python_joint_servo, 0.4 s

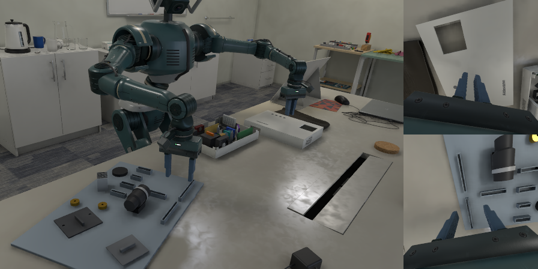R joints 76 55 -77 66 -97 87 76, 538 -434 91, 0 1 -100, -91 -42 -1, 58. L joints 84 55 -90 87 87 -85 6, 509 332 104, 1 0 -100, -44 -90 -1, 16. Torso joints 332. Base. Camera 1093 -1048 578, -57 72 -40, 76 64 7
right.servo_j([1.324, 0.962, -1.351, 1.160, -1.698, 1.524, 1.328])
right.gripper.move(0.058)
left.servo_j([1.473, 0.963, -1.574, 1.516, 1.511, -1.481, 0.103])
left.gripper.move(0.016)
torso.move(0.332)
base.move(0.000, 0.000, 0.000)

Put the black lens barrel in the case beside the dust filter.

right.servo_j([1.291, 1.116, -1.324, 1.078, -1.665, 1.506, 1.145])
left.servo_j([1.473, 0.962, -1.574, 1.515, 1.511, -1.481, 0.102])
